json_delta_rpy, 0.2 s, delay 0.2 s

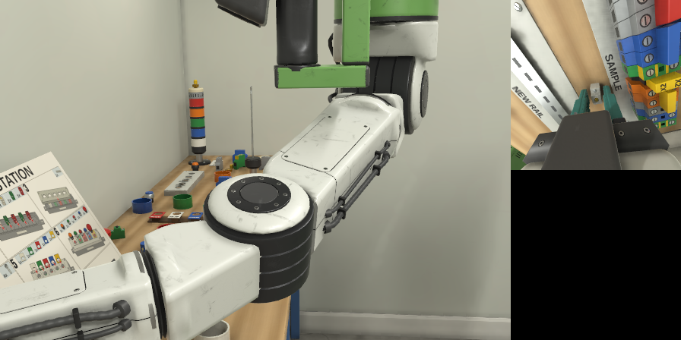R 774 459 23, 0 0 -100, 99 -17 0, 29. Base. Camera 411 796 459, 13 -96 -23, -99 -13 -3

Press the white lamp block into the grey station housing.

{"arm": {"grip": 0.00}}
